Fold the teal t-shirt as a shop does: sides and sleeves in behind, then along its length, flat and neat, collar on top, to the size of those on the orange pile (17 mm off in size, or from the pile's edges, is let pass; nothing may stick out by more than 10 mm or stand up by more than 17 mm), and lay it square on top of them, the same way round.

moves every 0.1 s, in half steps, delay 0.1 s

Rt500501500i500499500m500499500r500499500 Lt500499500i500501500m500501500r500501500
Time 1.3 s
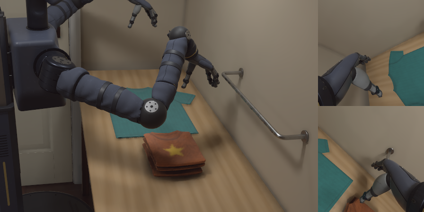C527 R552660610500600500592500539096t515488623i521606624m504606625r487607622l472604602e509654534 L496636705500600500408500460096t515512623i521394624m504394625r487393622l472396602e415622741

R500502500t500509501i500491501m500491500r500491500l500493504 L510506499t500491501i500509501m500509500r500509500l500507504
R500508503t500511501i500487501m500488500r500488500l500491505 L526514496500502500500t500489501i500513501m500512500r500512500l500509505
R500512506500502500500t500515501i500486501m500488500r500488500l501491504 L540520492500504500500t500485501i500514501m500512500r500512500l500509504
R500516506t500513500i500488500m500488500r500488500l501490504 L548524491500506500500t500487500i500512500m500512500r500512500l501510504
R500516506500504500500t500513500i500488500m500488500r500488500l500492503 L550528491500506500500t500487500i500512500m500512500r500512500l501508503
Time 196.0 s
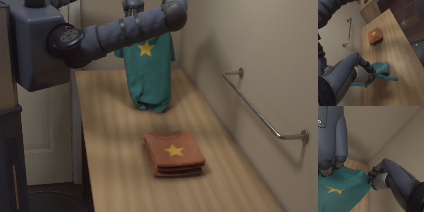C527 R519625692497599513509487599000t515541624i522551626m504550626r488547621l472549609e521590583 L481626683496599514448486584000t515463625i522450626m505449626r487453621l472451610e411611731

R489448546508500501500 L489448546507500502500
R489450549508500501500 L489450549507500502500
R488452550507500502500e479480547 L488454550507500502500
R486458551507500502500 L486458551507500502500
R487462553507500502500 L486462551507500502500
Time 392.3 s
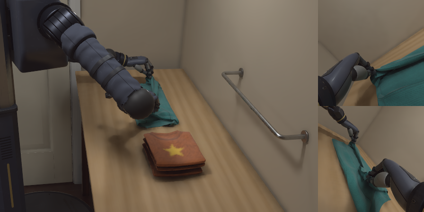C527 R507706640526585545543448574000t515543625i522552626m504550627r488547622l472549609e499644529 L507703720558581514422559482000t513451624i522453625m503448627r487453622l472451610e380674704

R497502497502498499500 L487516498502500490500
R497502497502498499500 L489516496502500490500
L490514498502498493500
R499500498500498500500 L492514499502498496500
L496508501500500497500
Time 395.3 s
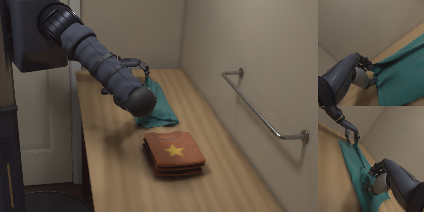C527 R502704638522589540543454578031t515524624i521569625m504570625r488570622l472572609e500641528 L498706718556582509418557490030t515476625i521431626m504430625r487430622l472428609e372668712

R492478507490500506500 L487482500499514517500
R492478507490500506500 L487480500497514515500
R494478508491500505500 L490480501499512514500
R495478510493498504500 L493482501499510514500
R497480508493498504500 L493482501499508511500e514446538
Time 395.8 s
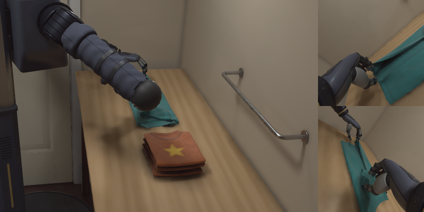C527 R499698640517593531545464582031t515524624i521569625m504570625r488570622l472572609e504637531 L494701718544590502410544499030t515476625i521431626m504430625r487430622l472428609e374653728

R497484508493500504500 L494484502499506508500e510454531
R498490504 L496490501500504506500e506474516
Le502492506
hold
hold
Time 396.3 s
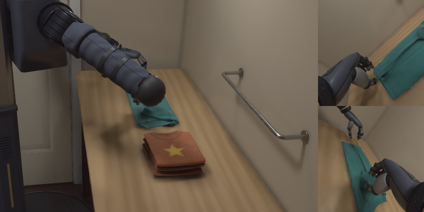C527 R499695641515595527546469584031t515524624i521569625m504570625r488570622l472572609e507635534 L493699719538593500408538503030t515476625i521431626m504430625r487430622l472428609e376644734

hold
hold
R505496512500498500500t500498500i500502500m500502500r500502500l500502500 L499496498501508502500t500502500i500498500m500498500r500498500l500498500
R510492523498494501500e515488521 L496492498501514504500
R513490531496492501500m500501500e520484530 L493488501502518506500
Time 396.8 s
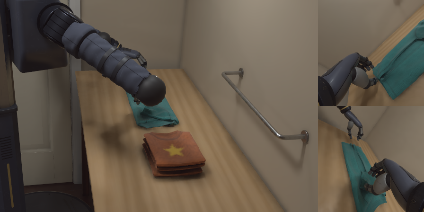C527 R499694642515595527545469584032t515523624i521570625m504571625r488570622l472572609e507635534 L492698718537593499407537507032t515476625i521430626m504430625r487429622l472427609e376643735

R513490534496492501500e520486533 L492490499502520506500
R513488536496492501500e520486536 L492488499505522506500
R514486538496492501500e520484538 L490486498504524507500
R513486539496492501500e518484540 L492486499504524507500e530428519
R514490538496492501500e517484538 L493488504504520507500
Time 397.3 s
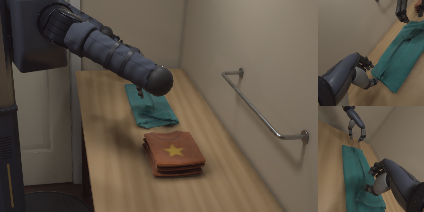C527 R503691652512596524538473588034t515522624i521571625m504571625r488572622l472573609e512631543 L490695718531595495409531526034t515478625i521429626m504428625r487428622l472426609e382626742

R514490541496492501500e517482541 L492488497505522509500
R513488546496490501500 L492486494505528509500
R513488552496488501500 L491486492505532509500
R514488556493488501500 L491488492505532509500
R515488558493488501500 L493486495505532509500
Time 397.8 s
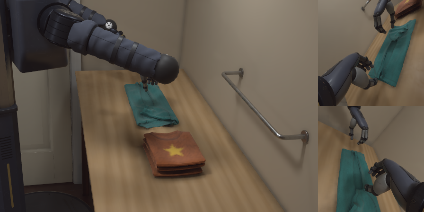C527 R506689664508598521530478593034t515522624i521571625m504571625r488572622l472573609e517626555 L487692717522597494416522549034t515478625i521429626m504428625r487428622l472426609e384622743

R514490559496488501500 L493488492505532509500
R512490561496488501500 L493488492505530509500
R511492562493488501500e504462573 L493490492505530509500e524488500
R511492562493488501500e501458575 L496490493507530508500e530490498
R509494563494488502500e496462575 L496492493507528508500
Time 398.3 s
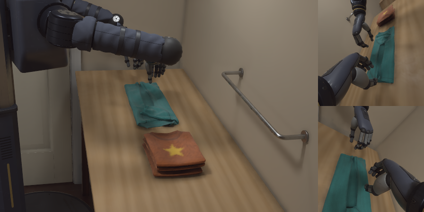C527 R510687681505599515519484597034t515522624i521571625m504571625r488572622l472573609e519617573 L485689715512599493432513572034t515478625i521429626m504428625r487428622l472426609e389621743

R509496563494488502500e490468574 L495494491505526509500
R507496563496490501500e486470573 L496494493505526509500
R505496561496490501500e482474571 L498496491504524507500
R505498561494488500500 L498496491504522507500
R505498561494490500500 L498496494505520506500
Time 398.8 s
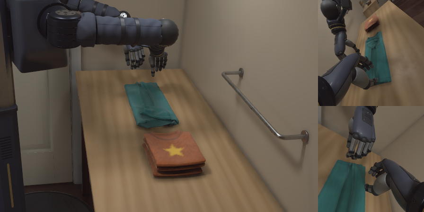C527 R512686697502599510509490599034t515522624i521571625m504571625r488572622l472573609e516608594 L484687713504600496451506587034t515478625i521429626m504428625r487428622l472426609e396621742

R504500560496490501500 L498498494504518505500
R503502556496490501500 L499498496503512503500
R502502551496490501500
R500502550496492501500
R501502547496492501500
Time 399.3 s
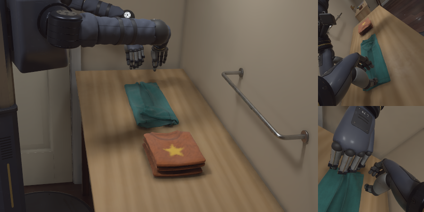C527 R512686712500600505500495600034t515522624i521571625m504571625r488572622l472573609e509613609 L484687712501600498460502592034t515478625i521429626m504428625r487428622l472426609e401620741

R500502543497492500500
R499502538499494498500e458528546
R499502527499496498500e465522536
Re483512517
hold
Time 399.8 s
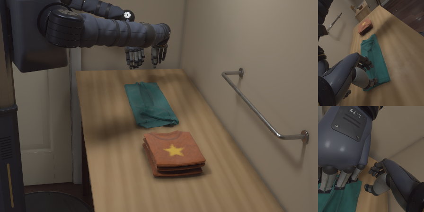C527 R512687722500600502494498600034t515522624i521571625m504571625r488572622l472573609e498621622 L483687712501600498460502592034t515478625i521429626m504428625r487428622l472426609e401620741

R499500498500500500500
R500500500
hold
hold
hold
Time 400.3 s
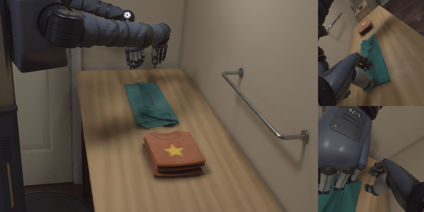C527 R512687722500600502494498600034t515522624i521571625m504571625r488572622l472573609e497621622 L483687712501600498460502592034t515478625i521429626m504428625r487428622l472426609e401620741

hold
L500500497
hold
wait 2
R502504499 L500504500
R500516497e502516499 L500518500e503514500
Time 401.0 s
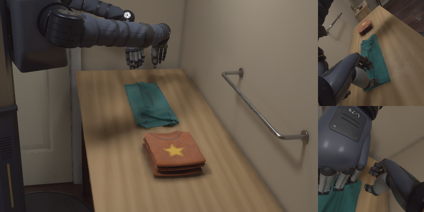C527 R512687722500600502494498600034t515522624i521571625m504571625r488572622l472573609e497621622 L483687712501600498460502592034t515478625i521429626m504428625r487428622l472426609e401620741

R499534498e500534500 L500534500e503530500
R500548500e497546503 L500548500e502542499
R500546503e497544503 L500546500e502542499
R500544500e498544501 L500544500e502544499
R500538500e502538499 L500536500e500540500
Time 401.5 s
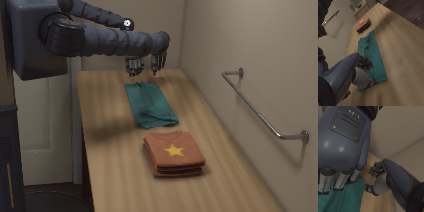C527 R512697722500600502494498600034t515522624i521571625m504571625r488572622l472573609e497630622 L483697712501600498460502592034t515478625i521429626m504428625r487428622l472426609e401628741

R499538498e502540499 L499538498e500540500
R500534500e502538499 L500536500e500538500
R502524499e506528498 L500524500e500530503
hold
hold
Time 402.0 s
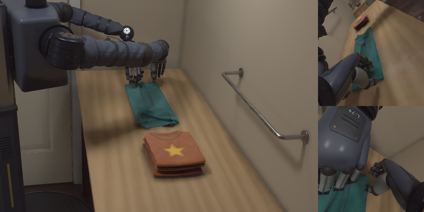C527 R512706722500600502494498600034t515522624i521571625m504571625r488572622l472573609e497640622 L483706712501600498460502592034t515478625i521429626m504428625r487428622l472426609e401638741

hold
R497502500
hold
R500504500 L500504500
R499506498500498500500 L500508500498502501500
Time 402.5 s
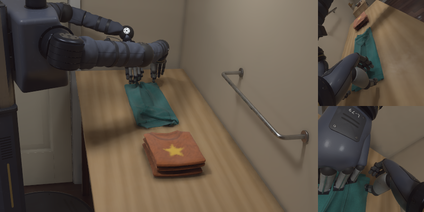C527 R512706722500600502494498600034t515522624i521571625m504571625r488572622l472573609e497640622 L483706712501600498460502592034t515478625i521429626m504428625r487428622l472426609e401638741

R496510498497498500500 L500510500
R496512501497498500500 L500510500499502498500
R497512500497498500500 L500510503499504498500
R497510500497496500500 L500512503497504500500
R497510500 L500512500497502500500
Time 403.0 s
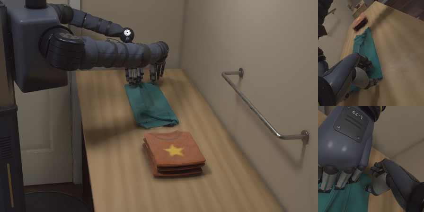C527 R511708722500600500492500600034t515522624i521571625m504571625r488572622l472573609e496641623 L483708713501600497463503593034t515478625i521429626m504428625r487428622l472426609e402640741

R494512500497498500500 L500512500499502498500
R497510500 L500510500499502498500
R498508501 L500508500
R500506500 L500506500
R500506500 L502506499
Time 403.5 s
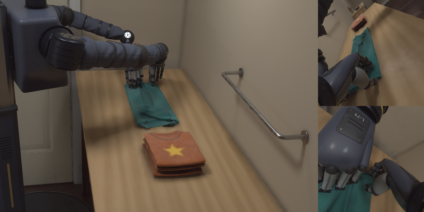C527 R511711722500600498491502600034t515522624i521571625m504571625r488572622l472573609e493643625 L483711713501600495464505593034t515478625i521429626m504428625r487428622l472426609e402642740

R502508499 L500508500
R500508500 L500508500
R500508500 L500508500
R500508500 L500508500
L500506500
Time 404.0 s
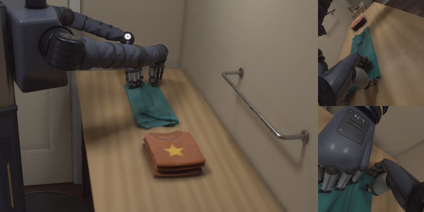C527 R511713722500600498491502600034t515522624i521571625m504571625r488572622l472573609e492644626 L484713712501600495464505593034t515478625i521429626m504429625r487428622l472426609e403643739

R500500500 L500500500
hold
hold
hold
hold
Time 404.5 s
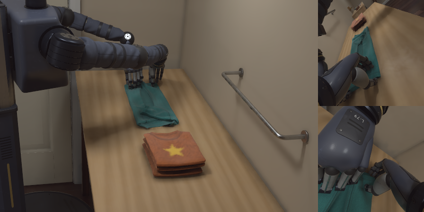C527 R511712722500600498491502600034t515522624i521571625m504571625r488572622l472573609e492644626 L483713712501600495464505593034t515478625i521429626m504429625r487428622l472426609e403643739

Lt500500499i500499499
hold
R502504499 L500502500m499500500
L500504500i500499500
R500504500 L500506500t500497500i500501500m500501500r500505500l500505500
R500506500 Lt501491499i500503500m500502500
